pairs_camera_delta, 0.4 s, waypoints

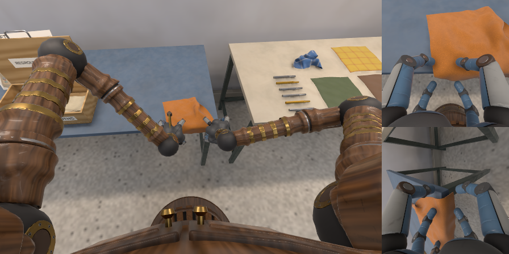R 132 2 931, -4 -19 98, -68 73 11, 76, tips 0 -48 179, 48 0 179, 0 48 179, -48 0 179. L -99 19 922, -4 -20 98, 68 -73 -12, 78, tips 0 49 179, 49 1 179, 0 -49 179, -49 0 179. Base. Camera 792, 0 -52 -86

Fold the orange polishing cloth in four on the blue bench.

R: position x=-2 y=+1 z=+1 rotation rx=-0.1 ry=+0.0 rz=-0.5 grip=+5 thumb thumb_x=+0 thumb_y=-3 thumb_z=+0 index index_x=+3 index_y=+0 index_z=+0 middle middle_x=+0 middle_y=+3 middle_z=+0 ring ring_x=-3 ring_y=+2 ring_z=+1 | L: position x=+4 y=+1 z=+1 rotation rx=-0.6 ry=+0.2 rz=-0.1 grip=+6 thumb thumb_x=+0 thumb_y=+3 thumb_z=+0 index index_x=+2 index_y=-2 index_z=+0 middle middle_x=+0 middle_y=-3 middle_z=+0 ring ring_x=-3 ring_y=+0 ring_z=+0 | base forward=+0 left=+0 turn_left=+0.0
